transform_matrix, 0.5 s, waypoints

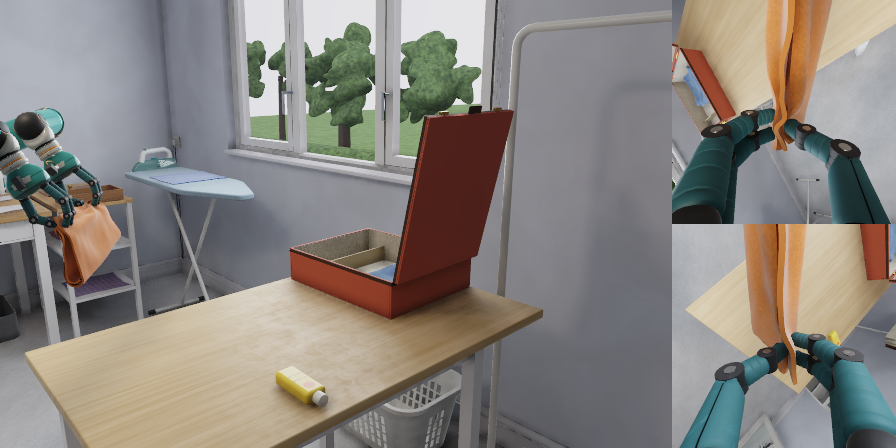R 486 -90 320, 50 0 -87, 87 1 50, 1, tips 0 -4 143, 12 15 146, -12 15 146. L 485 115 323, 51 0 -86, -86 0 -51, 7, tips 0 9 143, 12 -16 145, -12 -15 145. Base. Camera 990 -1369 624, 9 96 -25, 100 -10 -1
right matrix: -0.011 0.866 0.500 0.486 1.000 0.012 0.001 -0.090 -0.005 0.500 -0.866 0.320; gripper: 0.001; thumb: 0.000 -0.004 0.143; index: 0.012 0.015 0.146; middle: -0.012 0.015 0.146
left matrix: 0.004 -0.863 0.506 0.485 -1.000 -0.002 0.004 0.115 -0.002 -0.506 -0.863 0.323; gripper: 0.007; thumb: 0.000 0.009 0.143; index: 0.012 -0.016 0.145; middle: -0.012 -0.015 0.145
base: 0.000 0.000 0.000

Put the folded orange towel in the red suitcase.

right matrix: -0.009 0.866 0.499 0.486 1.000 0.010 0.000 -0.090 -0.005 0.499 -0.866 0.319; gripper: 0.000; thumb: 0.000 0.019 0.129; index: 0.012 -0.006 0.137; middle: -0.012 -0.004 0.137
left matrix: 0.002 -0.863 0.506 0.485 -1.000 0.000 0.004 0.115 -0.003 -0.506 -0.863 0.323; gripper: 0.000; thumb: 0.000 -0.013 0.130; index: 0.012 0.003 0.137; middle: -0.012 0.003 0.137
base: 0.034 0.084 -0.114
